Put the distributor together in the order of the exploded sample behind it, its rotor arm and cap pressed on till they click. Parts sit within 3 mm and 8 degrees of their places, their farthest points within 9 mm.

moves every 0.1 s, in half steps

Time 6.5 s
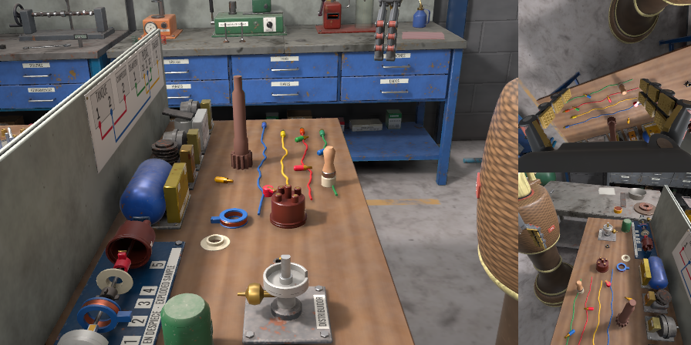C524 R578567563501600499466499406132e613422500

R502496498500500500460
R489500491500504500460
R470508479502510502460
R442518462502526502500
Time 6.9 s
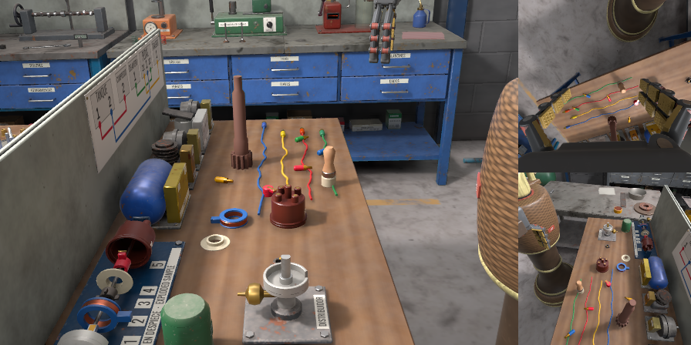C524 R574568561500600500461500408131e612423499

R416526449502546502500
R401532440500562502460
R396538435500568502463
R396540435498570502500
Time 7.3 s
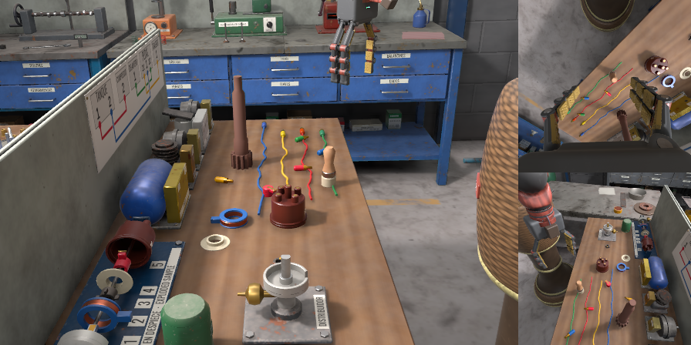C524 R554576550501600501426501433100e601427498

R396542435498570502500
R395542437498572504500
R394544435500572504500
R396544435498572504500
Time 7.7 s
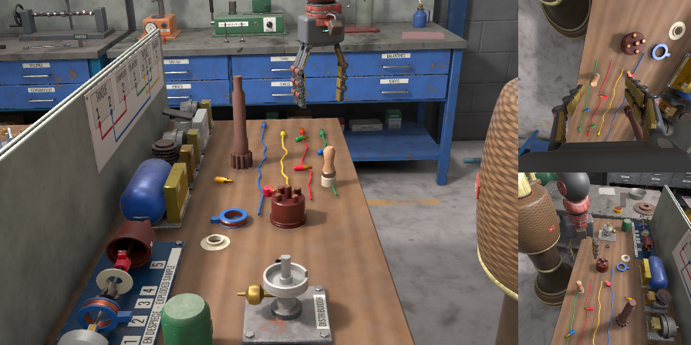C524 R532585537501600501403501477085e587434496

R396546437498572502500
R397550439498572502500
R399552439500572504500
R401556438500572504500
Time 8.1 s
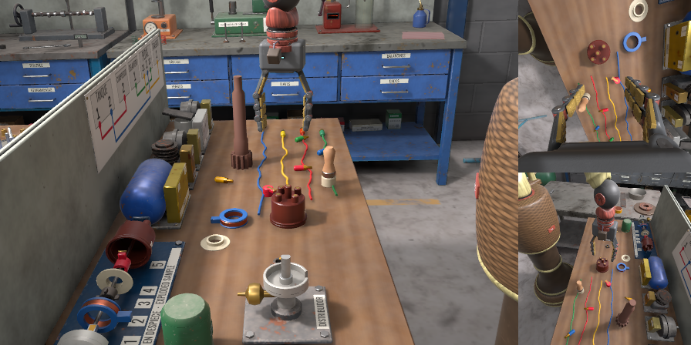C524 R511596525501600501404501527085e572444493

R403558440498570504500
R405566444498570504500
R410570448498572504500
R420580452498570502500
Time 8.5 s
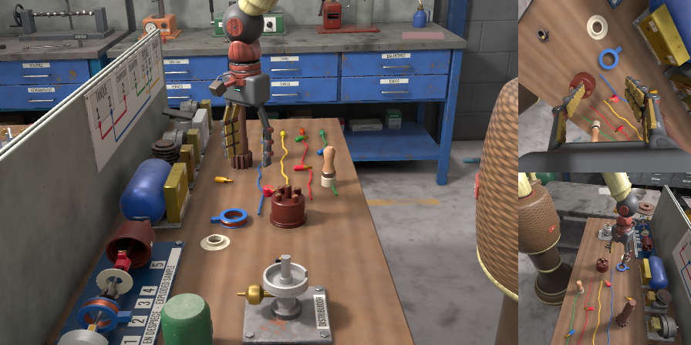C524 R492610514501600500429501570085e557458488

R431588459500568502500
R457584473500552502500
R479568488500530504500
R496540498500512504500
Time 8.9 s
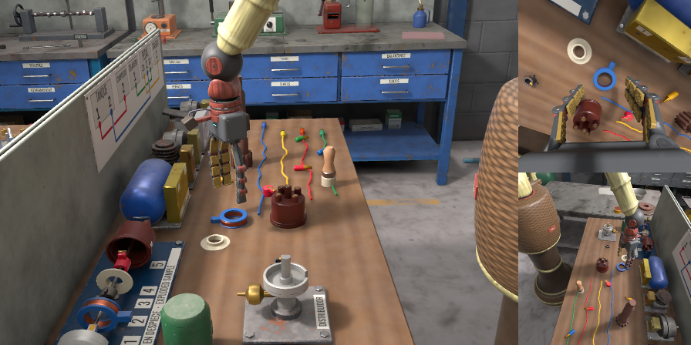C524 R483626509501600500453500588085e547474486

R504516502500504504500
hold
hold
hold
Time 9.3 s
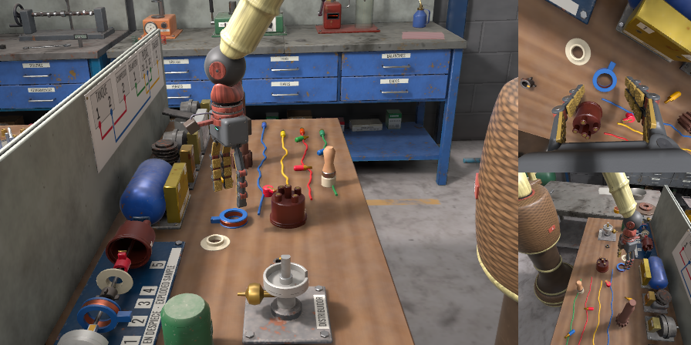C524 R484627509500600501454499589085e547475486

hold
hold
R504494504
hold
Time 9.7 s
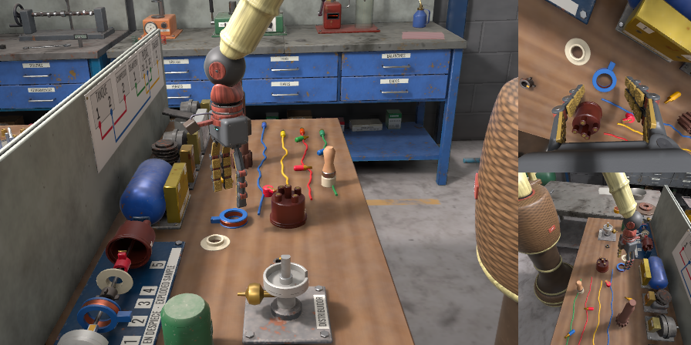C524 R484627509500600501454499589085e547475486

hold
hold
hold
R502520500
R504544500498500500491
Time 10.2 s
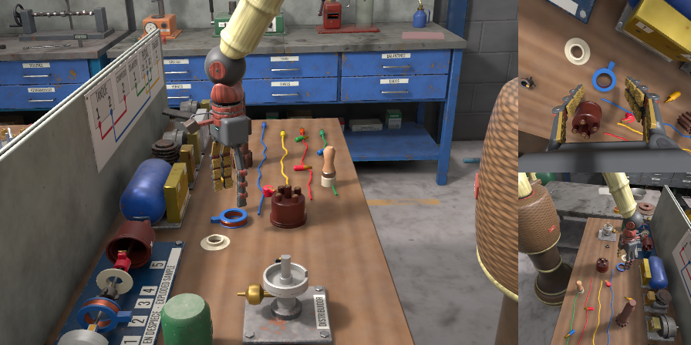C524 R484628509500600501454499589085e546476487

R506558499
R502550502
R502528502
hold
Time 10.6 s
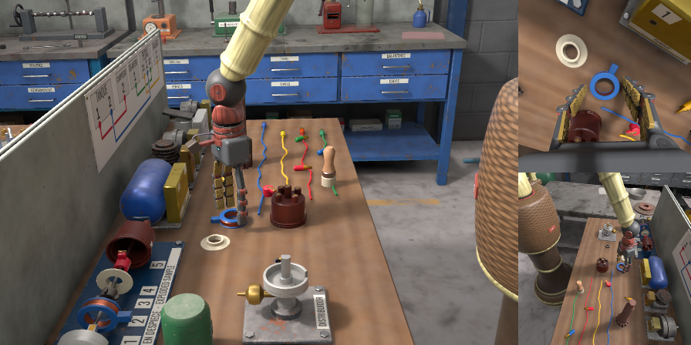C524 R484639509501600500454501589076e544485488

hold
R504496500500500500474
hold
hold
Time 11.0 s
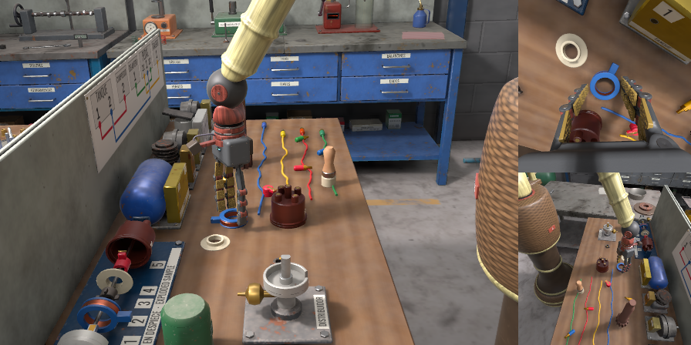C524 R484639509501600500454501589066e544485488

hold
hold
hold
hold
hold
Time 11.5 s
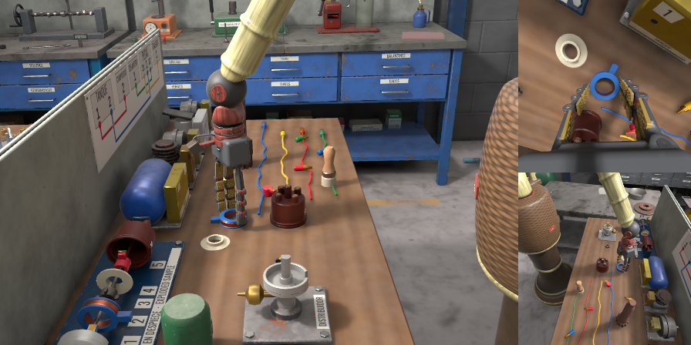C524 R484639509501600500454500589062e544485488

R502474498500498502500
R503450494500492502500
R508426481502470500500
R516420464502446498500
